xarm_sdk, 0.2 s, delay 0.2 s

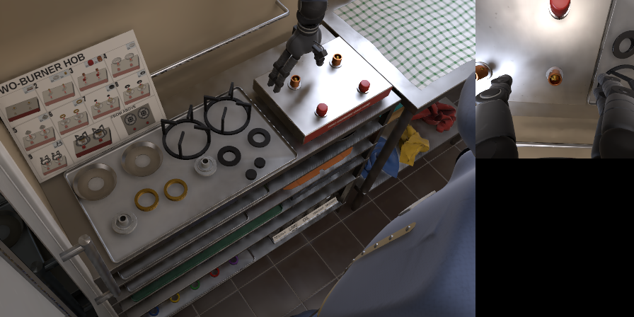R 681 -425 123, 0 0 -100, 20 98 0, 152, tips 0 -92 177, 15 90 178, -15 90 178. Base. Camera 143 457 1229, 34 -40 -85, -71 -70 4
arm.set_servo_cartesian([681.0, -425.2, 123.3, 179.8, 0.1, 168.6])
arm.set_gripper_position(850)
arm.move_thumb(0.0, -92.1, 176.8)
arm.move_index(15.2, 89.9, 178.2)
arm.move_middle(-15.2, 89.7, 178.3)
base.move(0.0, 0.0, 0.0)

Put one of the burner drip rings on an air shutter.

arm.set_servo_cartesian([688.3, -385.9, 135.3, 179.7, 0.0, 171.4])
arm.set_gripper_position(785)
arm.move_thumb(0.0, -85.2, 177.4)
arm.move_index(15.2, 83.0, 178.9)
arm.move_middle(-15.2, 82.8, 178.9)
base.move(0.0, 0.1, 0.0)
